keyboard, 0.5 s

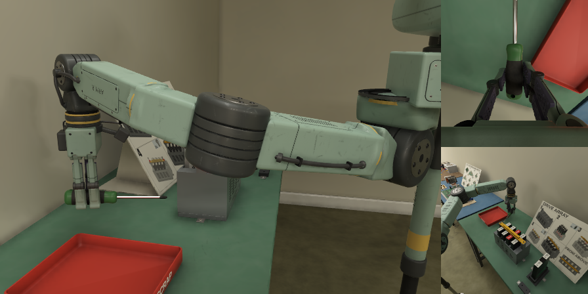R -264 293 682, -1 100 0, 18 0 -98, 32. Base. Camera 385, 0 27 96, 100 -1 0

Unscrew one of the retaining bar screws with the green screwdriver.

> d93 r29 s59 k11 q28 j6 x31
